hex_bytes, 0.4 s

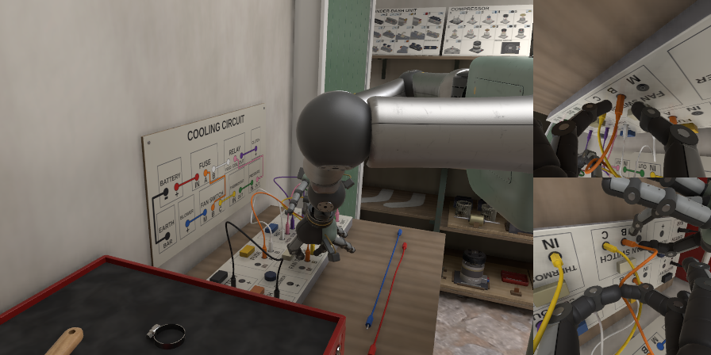R 107 429 1033, -31 81 -49, -29 -57 -77, 0, tips 0 -10 130, 23 79 145, 0 5 133, -23 79 144. L 107 482 941, -7 85 52, -95 10 -28, 23, tips 0 21 145, 23 -102 129, 0 -20 147, -23 -102 129. Base. Camera 544, 0 29 96, 100 -1 0

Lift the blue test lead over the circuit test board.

7FD8167DB9CC7F77F37058006448A18008D2771800A0C8BA8008D4772794816404800800800D04800800800800800800800800800800800800800800800
